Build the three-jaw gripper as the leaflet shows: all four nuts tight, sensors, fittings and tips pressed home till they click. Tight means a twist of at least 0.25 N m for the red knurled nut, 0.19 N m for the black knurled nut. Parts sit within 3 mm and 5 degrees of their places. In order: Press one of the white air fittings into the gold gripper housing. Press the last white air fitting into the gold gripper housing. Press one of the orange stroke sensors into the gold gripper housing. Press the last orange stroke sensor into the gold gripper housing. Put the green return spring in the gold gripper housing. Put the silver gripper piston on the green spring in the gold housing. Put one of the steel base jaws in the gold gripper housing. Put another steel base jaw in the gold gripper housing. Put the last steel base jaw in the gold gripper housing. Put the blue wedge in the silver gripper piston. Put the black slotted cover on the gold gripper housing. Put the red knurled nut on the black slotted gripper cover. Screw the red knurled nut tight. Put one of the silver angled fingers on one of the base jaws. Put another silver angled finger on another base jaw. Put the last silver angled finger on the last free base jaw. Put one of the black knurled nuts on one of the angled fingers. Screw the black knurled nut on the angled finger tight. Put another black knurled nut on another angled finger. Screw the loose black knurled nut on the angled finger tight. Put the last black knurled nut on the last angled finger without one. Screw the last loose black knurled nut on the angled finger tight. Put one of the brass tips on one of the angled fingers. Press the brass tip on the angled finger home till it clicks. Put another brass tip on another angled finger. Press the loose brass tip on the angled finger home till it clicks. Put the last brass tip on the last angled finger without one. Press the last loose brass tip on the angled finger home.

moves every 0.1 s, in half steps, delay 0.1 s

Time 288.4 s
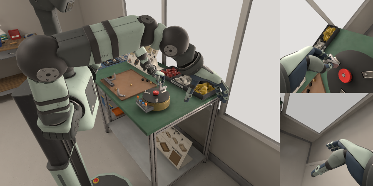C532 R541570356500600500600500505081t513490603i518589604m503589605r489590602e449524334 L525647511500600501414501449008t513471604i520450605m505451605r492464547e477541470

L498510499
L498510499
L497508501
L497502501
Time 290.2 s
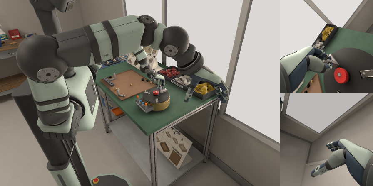C532 R541570356500600500600500505081t513490603i518589604m503589605r489590602e449524334 L525653511502600503413503450008t513471604i520450605m505451605r492464547e481545470

hold
hold
hold
hold
L497500501
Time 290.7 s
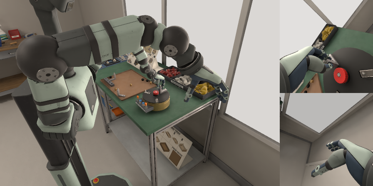C532 R541570356500600500600500505081t513490603i518589604m503589605r489590602e449524334 L525654511502600503413503450007t513471604i520450605m505451605r492464547e481545470

hold
L499500502
hold
hold
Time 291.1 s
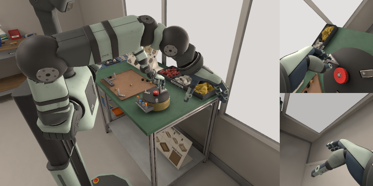C532 R541570356500600500600500505081t513490603i518589604m503589605r489590602e449524334 L525654511502600503413503450007t513471604i520450605m505451605r492464547e481546471

Lt500490497i499506498m500505498
L497498501t500495498i500503499m500502499
Lt501500500i500499500m499500500
L497496501t500501500m500499500
L498492499i500499500
L498486499t500501500i500499500m500499500
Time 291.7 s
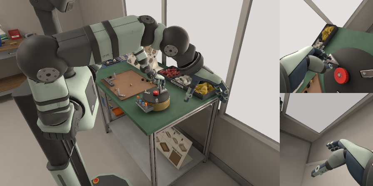C532 R541570356500600500600500505081t513490603i518589604m503589605r489590602e449524334 L525653511502600503413503450010t513472605i520449605m505450605r492464547e481545471

L498480499t500501500i500498500m500498500
L496472501t500506500i500495500m500495500r500500501
L496464501500498500500t500507500i500493500m500493500r500501504
L496454501500496500500
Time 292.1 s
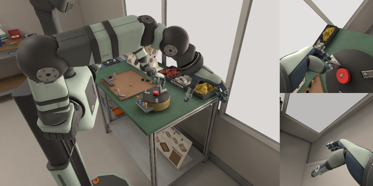C532 R541570356500600500600500505081t513490603i518589604m503589605r489590602e449524334 L525649511502600503413503450014t513474605i520447605m505447605r492464547e479542470

L489448503500492500500r500501505e472472476
L469456511500478500500r500501504
L450470517500462500500r500501504
L437486525500450500500
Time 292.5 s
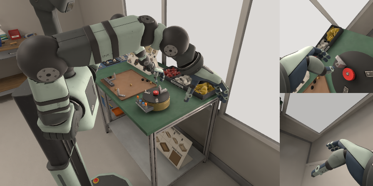C532 R541570356500600500600500505081t513490603i518589604m503589605r489590602e449525334 L522640512502600503418503443025t513480605i520442605m505442605r492466553e473536465

L427498528500442500500
L425506530500440500500
L425510528500440500500e503502499
L423514529500440500500e505502510
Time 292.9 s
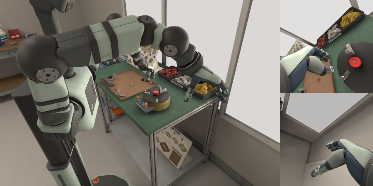C532 R541570356500600500600500505081t513490603i518589604m503589605r489590602e449525334 L507639518501600503448503415026t513480605i520442605m505442605r492466555e471535458

L423516529498438499500e511510506
L423516529498440499500
L425516528500440500500
L425518528499440502500
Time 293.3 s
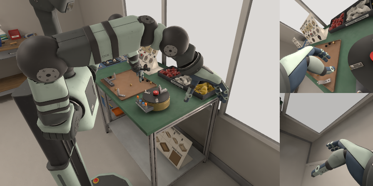C532 R541570356500600500600500505081t513490603i518589604m503589605r489590602e449525334 L490642523500600502492502400026t513480605i520442605m505442605r492466555e472536460

L423518529498440499500
L423520529498440499500
L423522529500440500500
L425522528500442500500
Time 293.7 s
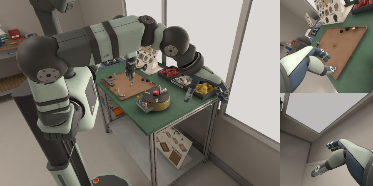C532 R541570356500600500600500505081t513490603i518589604m503589605r489590602e449525334 L472647530499600501542501409026t513480605i520442605m505442605r492466555e476540470

L425522528500440500500
L426522526500442500500
L430522525500446500500
L438524521500452500500
